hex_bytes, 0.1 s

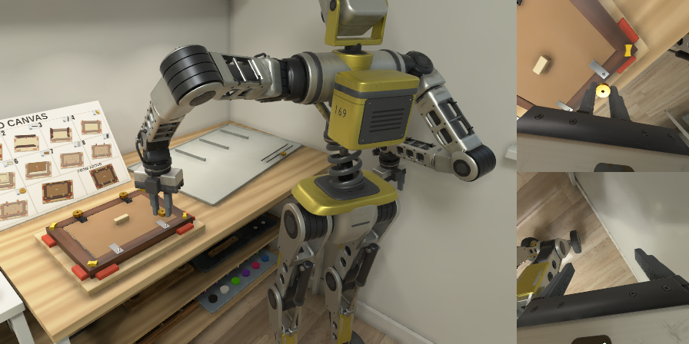R 499 652 1121, 19 98 6, 86 -20 47, 110. L -234 532 785, 0 100 0, 98 0 -19, 23. Base. Camera 637, 2 46 89, 100 -4 0

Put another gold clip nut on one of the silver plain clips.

8008008008008008000007FC7F9807800800800FFF800800800
